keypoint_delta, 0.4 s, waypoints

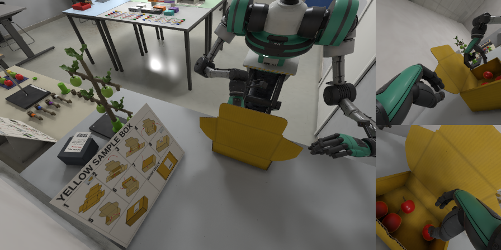R 174 602 499, -3 98 -17, -18 -17 -97, 52, tips 15 13 124, 24 80 126, 7 81 125, -10 40 66, -21 39 59. L 410 550 338, -77 64 2, 64 77 -2, 5, tips 15 -37 124, 23 -56 125, 6 -57 125, -10 -40 66, -22 -39 60. Base. Camera 1497, -5 75 66, 100 6 0

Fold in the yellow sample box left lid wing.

R505500506489494480522509544t500517500i500480500m500481500r500500500l500500500 L474504452504504499498497499t500500500i500500500m500500500r500500500l500500500 B500500500
